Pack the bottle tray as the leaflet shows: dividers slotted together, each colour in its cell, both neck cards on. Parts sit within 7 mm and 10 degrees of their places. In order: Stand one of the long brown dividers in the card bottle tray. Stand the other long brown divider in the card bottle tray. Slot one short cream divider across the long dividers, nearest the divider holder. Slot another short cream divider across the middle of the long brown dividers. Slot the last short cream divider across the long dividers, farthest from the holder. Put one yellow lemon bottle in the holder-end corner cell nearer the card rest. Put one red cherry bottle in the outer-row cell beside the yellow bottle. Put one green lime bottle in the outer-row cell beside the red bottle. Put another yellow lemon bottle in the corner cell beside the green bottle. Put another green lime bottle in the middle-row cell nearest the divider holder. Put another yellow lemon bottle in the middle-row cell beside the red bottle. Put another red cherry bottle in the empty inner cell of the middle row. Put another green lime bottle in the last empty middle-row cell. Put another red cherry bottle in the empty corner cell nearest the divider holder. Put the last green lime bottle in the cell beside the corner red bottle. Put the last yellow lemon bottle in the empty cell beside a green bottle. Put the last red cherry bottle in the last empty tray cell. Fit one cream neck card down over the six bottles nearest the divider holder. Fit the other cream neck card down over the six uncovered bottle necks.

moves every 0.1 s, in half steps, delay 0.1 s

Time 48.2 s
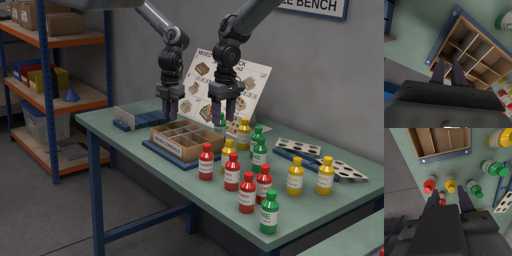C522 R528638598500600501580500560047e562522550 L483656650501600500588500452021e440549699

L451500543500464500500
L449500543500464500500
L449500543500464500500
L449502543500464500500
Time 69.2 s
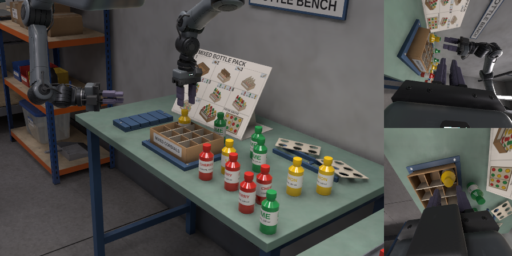C522 R499642656500600501580500560040e526538599 L441638656600500503500400500014e364568676

R521492404
R523504396
R522506398
R522506398
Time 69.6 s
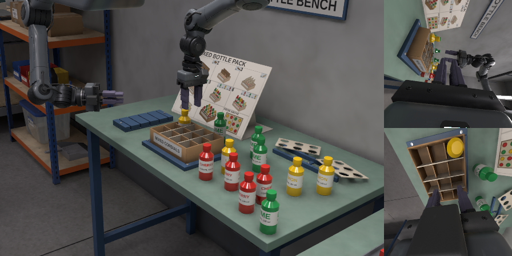C522 R504640635500600501580499560044e542535586 L441638655600500503500400500014e364568677

R522506398e544494431
R522504398
R522504398
R523506396
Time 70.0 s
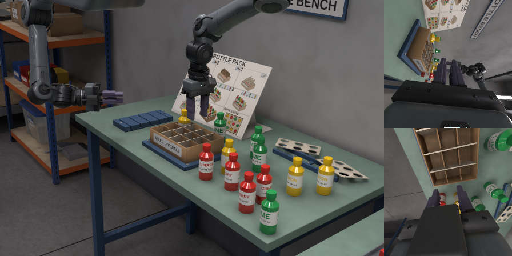C522 R509641612500600501580499560044e553534569 L441638656600500503500400500014e364568677

R522506398
R521514402e521494416
R519522412e513496425
R514532440
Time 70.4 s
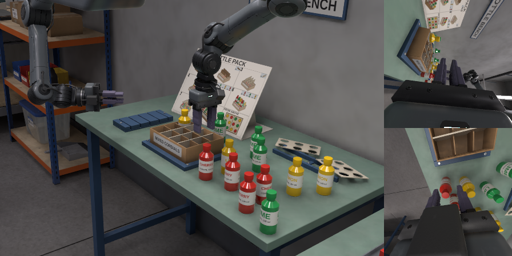C522 R513642592500600500580500560044e559533549 L441638655600500503500400500014e364568677

R508538469
R504526491
R501510496e495512493
Re496512487
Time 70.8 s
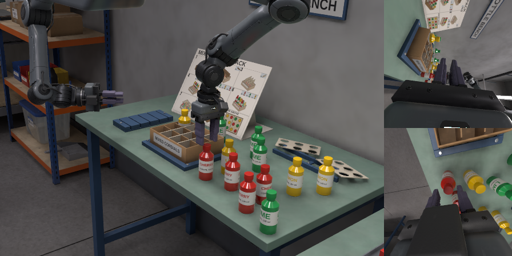C522 R515649583500600500580500560044e559535541 L441638656600500503500400500014e364568677

Re494514487
hold
hold
hold
hold
